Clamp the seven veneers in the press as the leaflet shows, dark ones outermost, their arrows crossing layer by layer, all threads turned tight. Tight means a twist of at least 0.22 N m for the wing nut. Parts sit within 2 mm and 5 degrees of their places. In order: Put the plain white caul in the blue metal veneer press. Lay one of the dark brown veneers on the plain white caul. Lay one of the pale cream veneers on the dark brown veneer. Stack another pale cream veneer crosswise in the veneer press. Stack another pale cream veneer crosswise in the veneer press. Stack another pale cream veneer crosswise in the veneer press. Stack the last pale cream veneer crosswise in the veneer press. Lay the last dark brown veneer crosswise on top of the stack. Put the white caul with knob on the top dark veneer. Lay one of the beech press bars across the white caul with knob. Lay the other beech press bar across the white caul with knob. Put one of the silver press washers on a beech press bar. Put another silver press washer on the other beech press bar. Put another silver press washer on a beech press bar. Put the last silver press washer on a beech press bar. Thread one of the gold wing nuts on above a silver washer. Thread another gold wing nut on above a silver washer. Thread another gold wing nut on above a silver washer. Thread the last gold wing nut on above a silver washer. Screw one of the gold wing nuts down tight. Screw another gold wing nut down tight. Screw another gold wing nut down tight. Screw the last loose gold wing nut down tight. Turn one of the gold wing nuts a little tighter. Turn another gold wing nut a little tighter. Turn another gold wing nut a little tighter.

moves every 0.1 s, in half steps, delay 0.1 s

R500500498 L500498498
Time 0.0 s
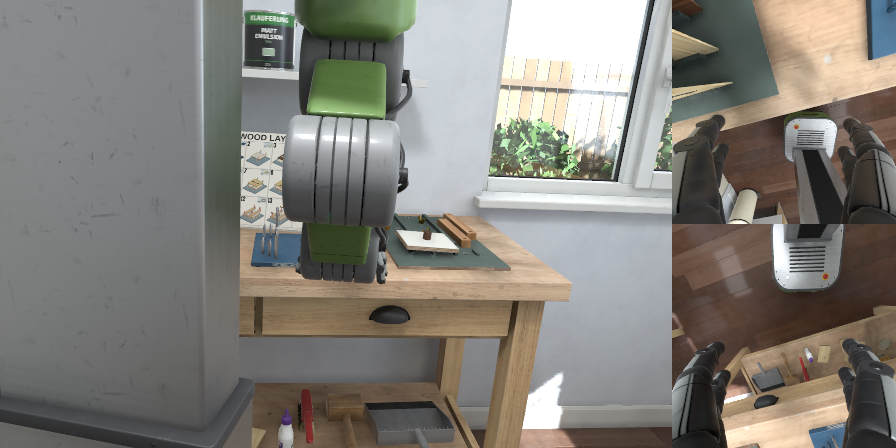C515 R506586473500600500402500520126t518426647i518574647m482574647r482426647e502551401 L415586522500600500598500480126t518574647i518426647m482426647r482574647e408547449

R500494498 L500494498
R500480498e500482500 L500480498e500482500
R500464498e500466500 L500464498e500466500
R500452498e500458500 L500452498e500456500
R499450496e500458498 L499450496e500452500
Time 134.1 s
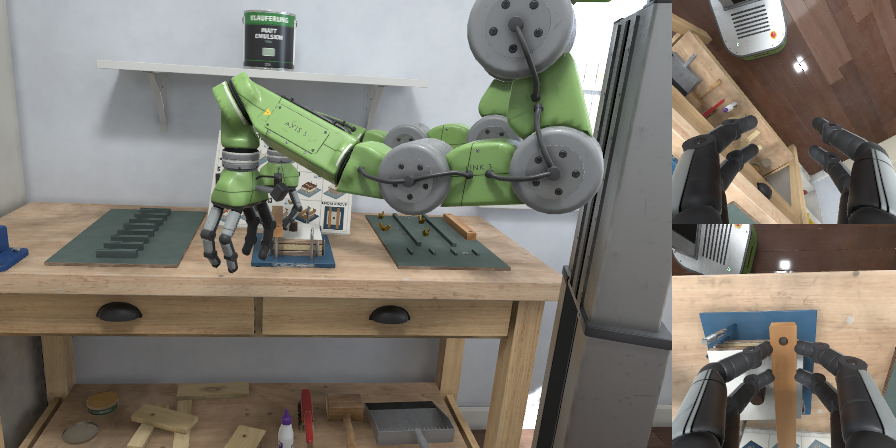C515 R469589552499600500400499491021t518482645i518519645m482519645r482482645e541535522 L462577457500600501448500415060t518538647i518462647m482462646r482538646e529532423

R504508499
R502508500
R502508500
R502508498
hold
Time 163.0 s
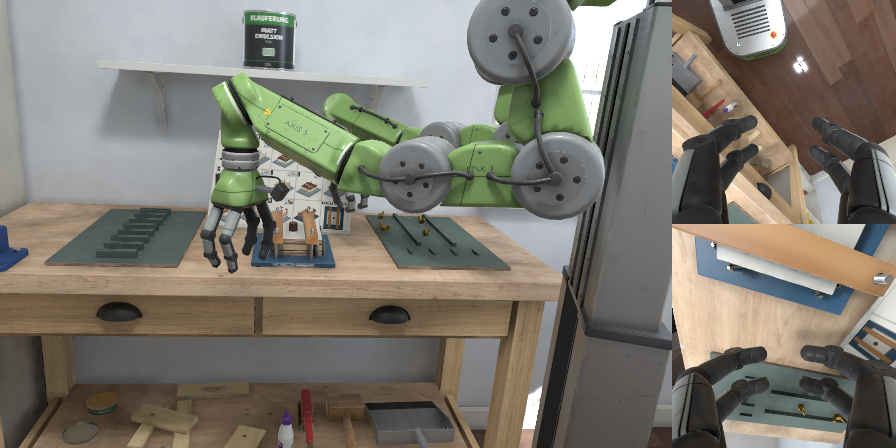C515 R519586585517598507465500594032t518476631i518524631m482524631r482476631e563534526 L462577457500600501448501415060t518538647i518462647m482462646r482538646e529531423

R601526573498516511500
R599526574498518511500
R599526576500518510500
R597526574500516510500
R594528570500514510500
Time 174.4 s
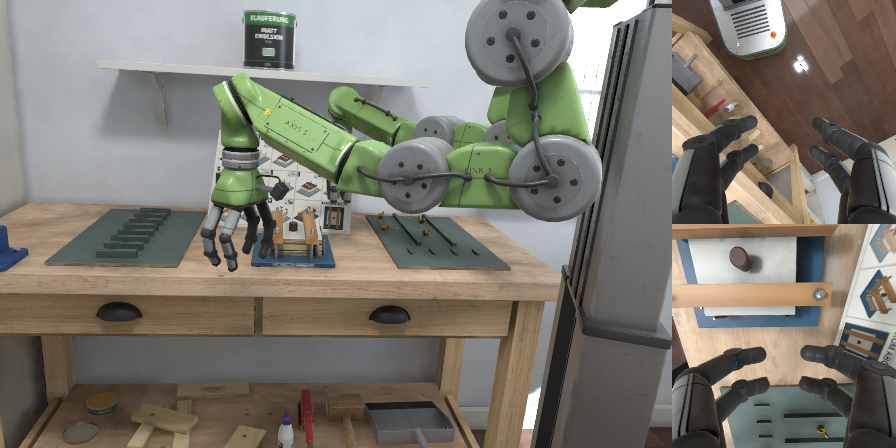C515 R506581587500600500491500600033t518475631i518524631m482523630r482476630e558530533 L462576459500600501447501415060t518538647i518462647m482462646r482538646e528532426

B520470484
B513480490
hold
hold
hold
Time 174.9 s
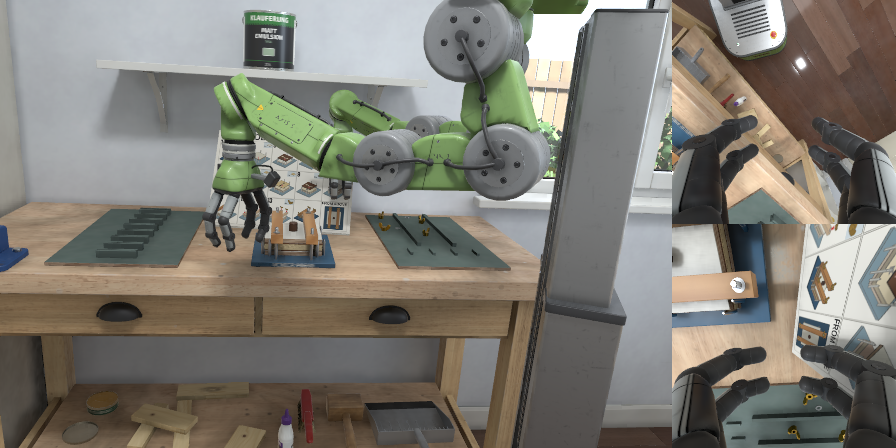C515 R507584609501600498495502600033t518475631i518524631m482523630r482476630e558530548 L457577484500600499443499418060t518538647i518462647m482462646r482538646e523532442

hold
hold
hold
hold
hold
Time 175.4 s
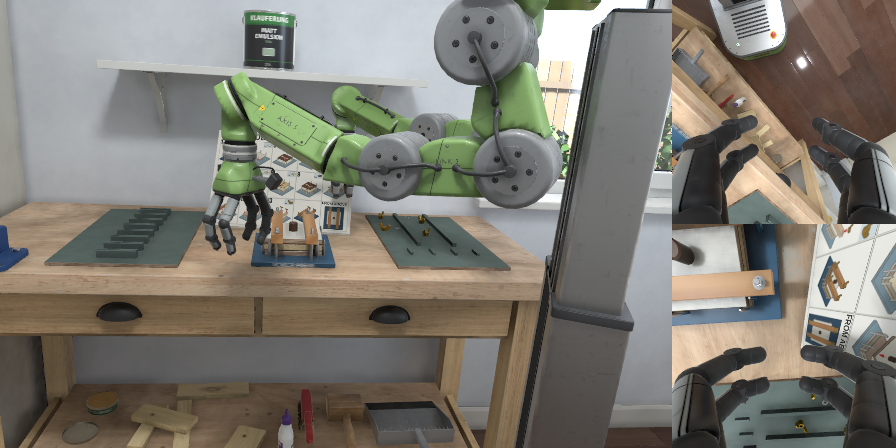C515 R508582605501600499495501600033t518475631i518524631m482523630r482476630e557530548 L458577480500600500443500418060t518538647i518462647m482462646r482538646e523532442

hold
hold
R532500496
R563512509500498500500
R590522516
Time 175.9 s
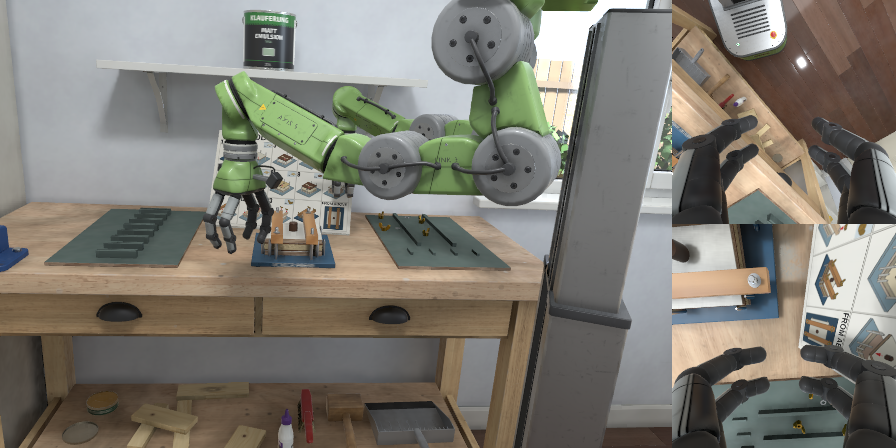C515 R510582605500600500495500600033t518475631i518524631m482523630r482476630e559531547 L458576479500600501443501418060t518538647i518462647m482462646r482538646e523532442

R609526521500498500500
R616528526500496500500
R614528532502496500500
R604528548
R593530564502496498500
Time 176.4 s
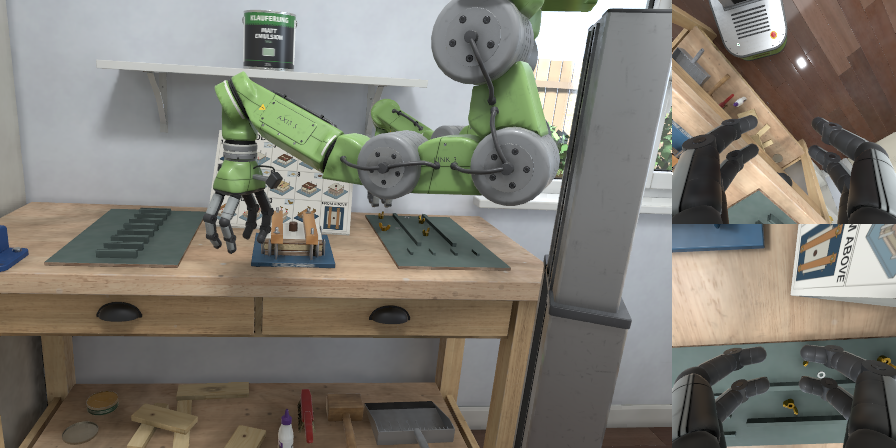C515 R538589612499600500492500600033t518475631i518524631m482523630r482476630e571536542 L458576480500600501443500418060t518538647i518462647m482462646r482538646e523532442

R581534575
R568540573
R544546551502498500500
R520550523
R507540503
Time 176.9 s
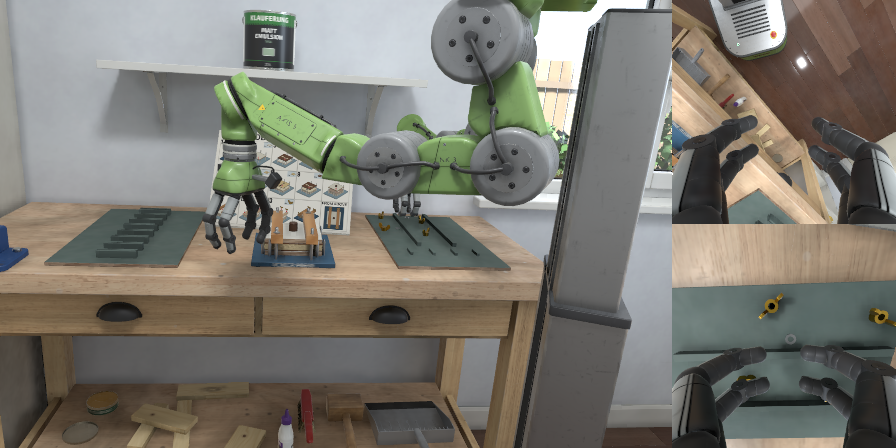C515 R558600630499600499490501599033t518475631i518524631m482523630r482476630e574540554 L458577480500600500443500418060t518538647i518462647m482462646r482538646e523532442

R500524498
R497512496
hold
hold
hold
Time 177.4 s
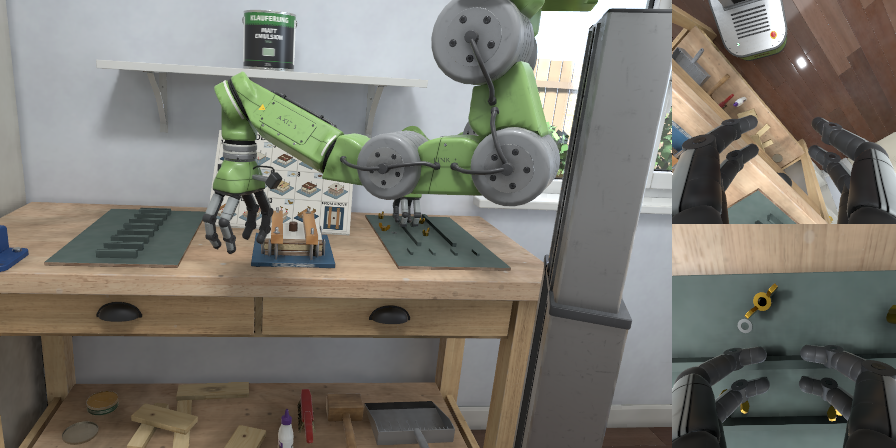C515 R559607631500600500489500599033t518475631i518524631m482523630r482476630e574543555 L458577480500600501443500418060t518538647i518462647m482462646r482538646e523532442

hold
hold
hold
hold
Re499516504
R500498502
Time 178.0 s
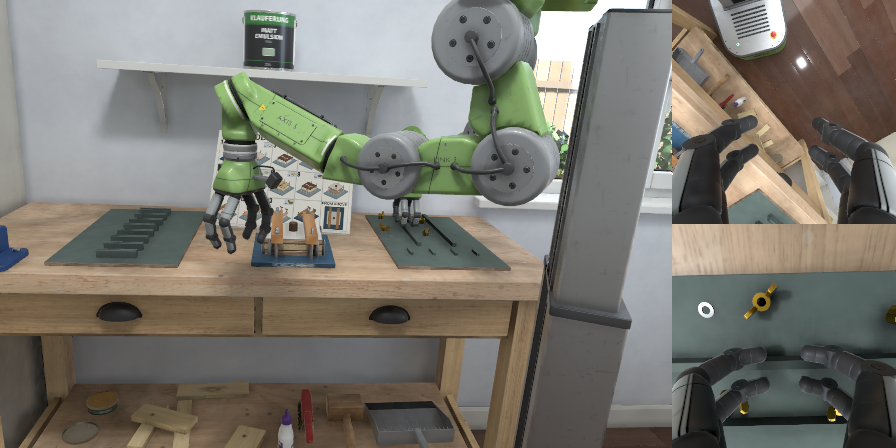C515 R559607631500600500489499599033t518475631i518524631m482523630r482476630e574543555 L458576480500600501443500418060t518538647i518462647m482462646r482538646e523532442

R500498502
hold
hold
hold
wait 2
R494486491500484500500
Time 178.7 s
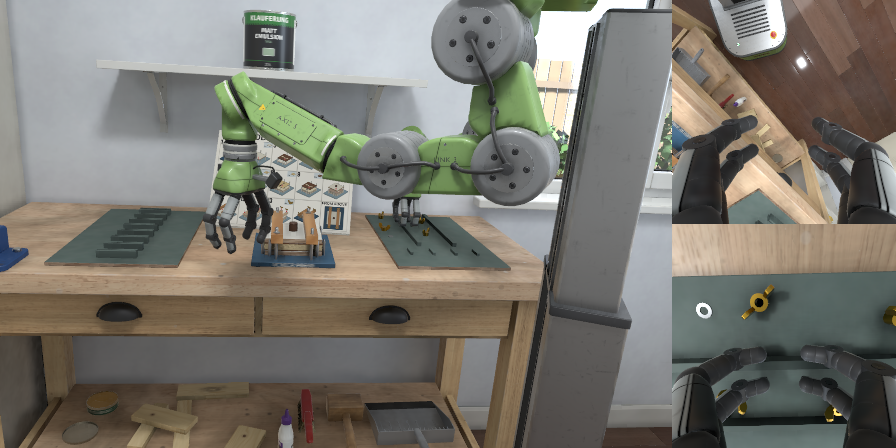C515 R558607631500600500490499599033t518475631i518524631m482523630r482476630e574544555 L458576480500600500443500418060t518538647i518462647m482462646r482538646e523532442

R489474484500466500500
R485478474500446500500
R480490469500428500500
R478498467500420500500
R478500467500418500500
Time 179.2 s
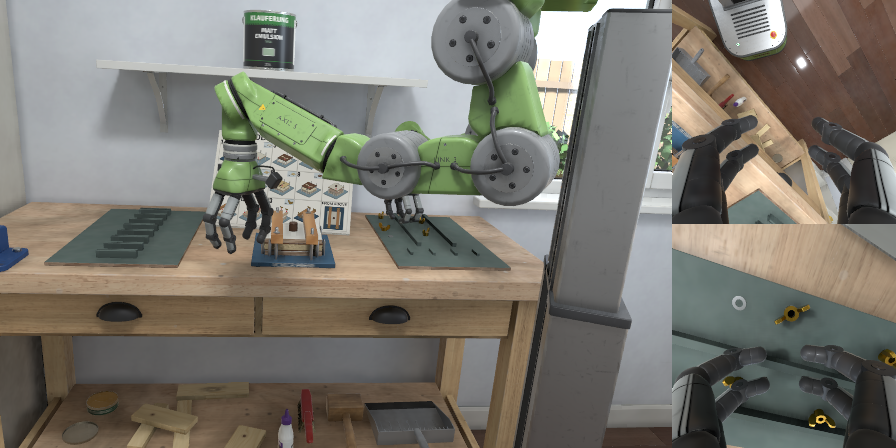C515 R554603626500600501445499584033t518475631i518524631m482523630r482476630e573545550 L458576480500600500443500418060t518538647i518462647m482462646r482538646e523532442

R478500467500418498500
R478498467500418498500
R478498467498420500500
R480500469498424500500
R483504471500434500500
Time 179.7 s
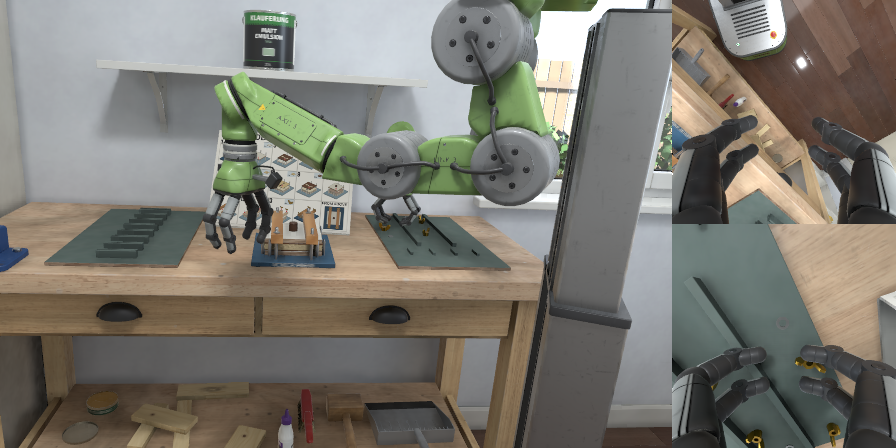C515 R549603618500600501404500528033t518475631i518524631m482523630r482476630e573548545 L458577480500600500443500418060t518538647i518462647m482462646r482538646e523532442

R486510476500450500500
R492516487500472500500
R499520496
R502514498
R502502500500500500500
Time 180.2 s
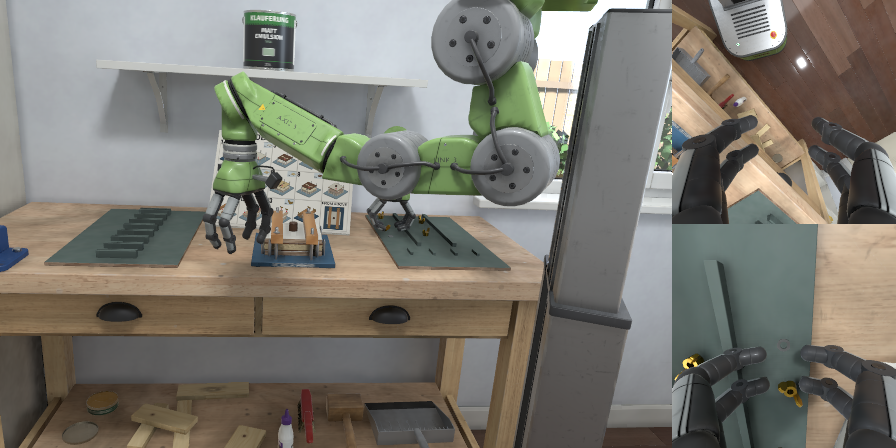C515 R545607613500600500401500490033t518475631i518524631m482523630r482476630e573550541 L458577480500600501443500418060t518538647i518462647m482462646r482538646e523532442

R502498498
hold
hold
hold
R500506500t501506499i500494499m500495500r500505500
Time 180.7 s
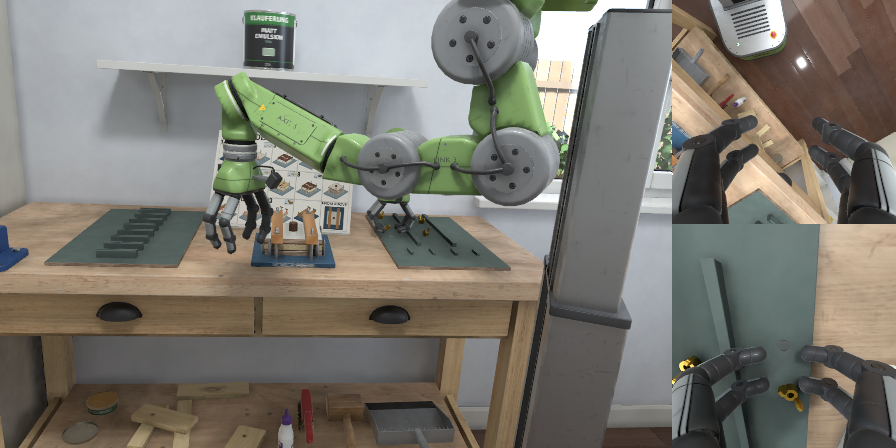C515 R545608613500600500401500490033t518475631i518524631m482523630r482476630e573551541 L458576480500600501443500418060t518538647i518462647m482462646r482538646e523532442

R500512500
R500516500498500500500t500505500
R500514498t500503500i500495500m500495500r500505500
R500508498i500495500m500495500r500505500
R502502498t500502500
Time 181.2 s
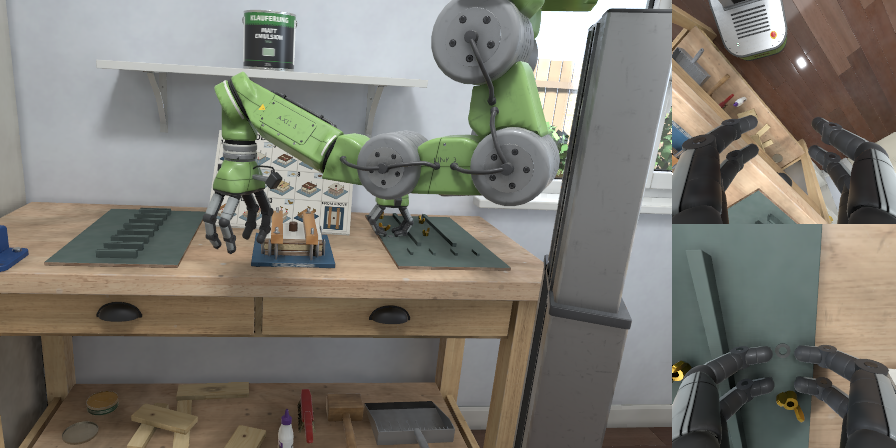C515 R545611614500600500401500490019t518482630i518517630m482516630r482483630e572551542 L458576480500600501443500418060t518538647i518462647m482462646r482538646e523532442

Rt500503500i500495500m500496500r500504500e502520498
Rt500503500i500496500m500496500r500504500e502520498
Rt500504501i500496501m500496501r500504501
Rt500504501i500496501m500496501r500504501
Rt500499500i500501500m500496500r500504500
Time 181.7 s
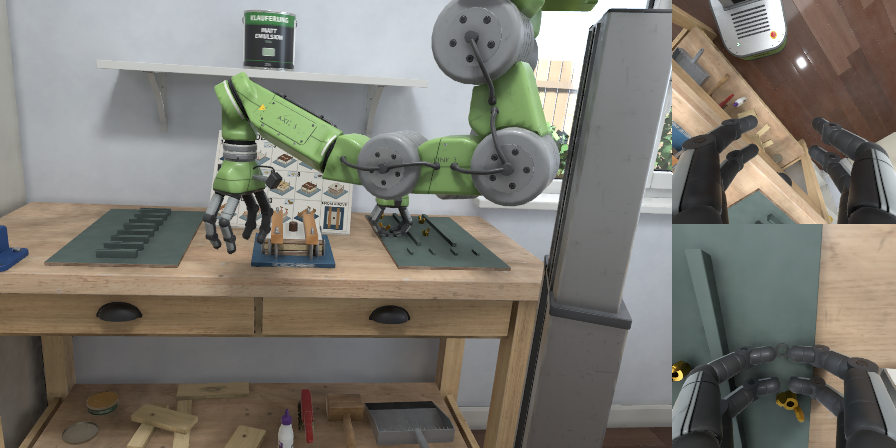C515 R545611614500600500401500490011t518486631i518512631m482511630r482488630e572553542 L458576480500600501443500418060t518538647i518462647m482462646r482538646e523532442

Rm500495500r500505500
Rm500495500r500505500
Rt500501500i500499500m500499500r500501500
Rt500504499i500496498m500498498r500502498
Rt500506498i500492497m500495496r500505496
Rt500507498i500491496m500493496r500507496
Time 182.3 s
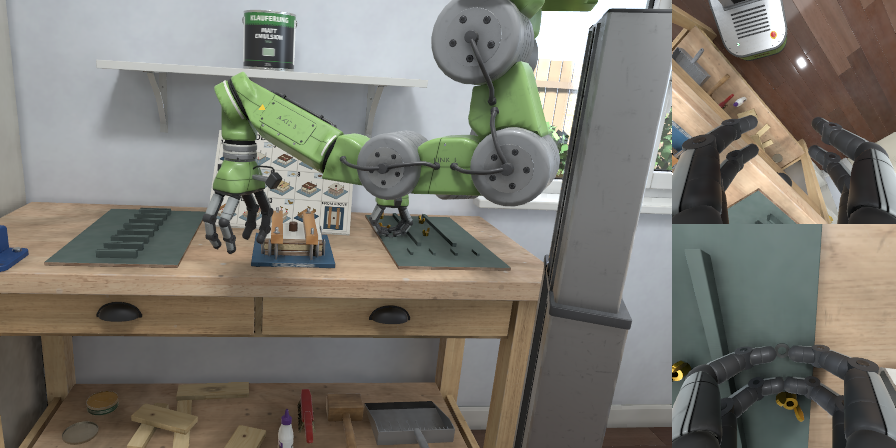C515 R545611614500600500401500490011t518486630i518512630m482507630r482493630e572553542 L458577480500600501443500418060t518538647i518462647m482462646r482538646e523532442

hold
R502500498t500506497
R502486498
R499466496i500490495
R489442494
R474428489
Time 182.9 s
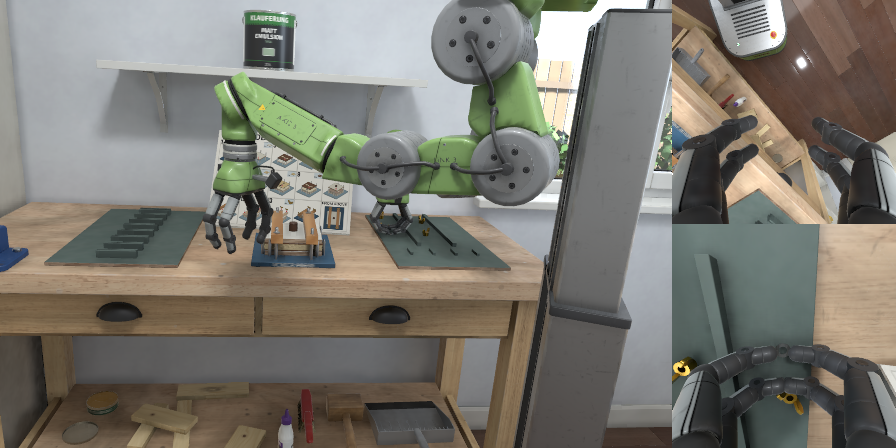C515 R545606614500600500401500490010t518486631i518512631m482506629r482494629e572551542 L458577480500600500443500418060t518538647i518462647m482462646r482538646e523532442

R438432473
R409446456
R400452439 L500500498
R403454424e478478482
R409456415
